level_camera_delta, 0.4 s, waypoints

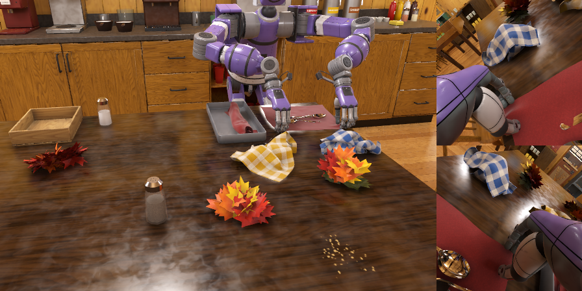R 233 493 1172, 0 100 -1, 23 -1 -97, 29, tips 15 25 125, 21 69 125, 4 69 125, -12 68 122. L 465 493 1200, 0 100 0, -13 0 99, 30, tips 15 -24 124, 21 -69 125, 4 -70 125, -13 -68 122. Base. Camera 1258, 0 44 90, 100 0 0

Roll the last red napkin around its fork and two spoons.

R499504499500500500477t502517496i500491498m500494499r500495500 L500505500500500500473t502480495i500511497m500507498r500505500 B500500500
